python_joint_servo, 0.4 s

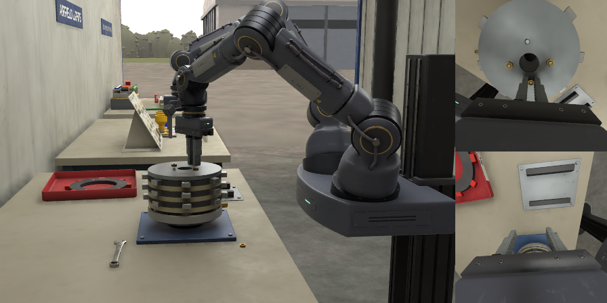R joints 9 26 4 90 -24 64 -85, 490 -298 1041, 0 0 -100, -100 0 0, 62. L joints -19 56 30 80 -43 70 -81, 463 -76 1000, 0 1 -100, 59 -81 -1, 12. Torso joints 571. Base. Camera 516 1374 1289, -10 -98 -18, -100 10 0
right.servo_j([0.149, 0.455, 0.071, 1.567, -0.420, 1.122, -1.477])
right.gripper.move(0.062)
left.servo_j([-0.328, 0.972, 0.519, 1.396, -0.751, 1.227, -1.422])
left.gripper.move(0.012)
torso.move(0.571)
base.move(0.000, 0.000, 0.000)

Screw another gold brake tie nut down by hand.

right.servo_j([0.149, 0.454, 0.071, 1.568, -0.420, 1.122, -1.477])
left.servo_j([-0.254, 1.010, 0.655, 1.402, -0.855, 1.274, -1.977])
left.gripper.move(0.027)
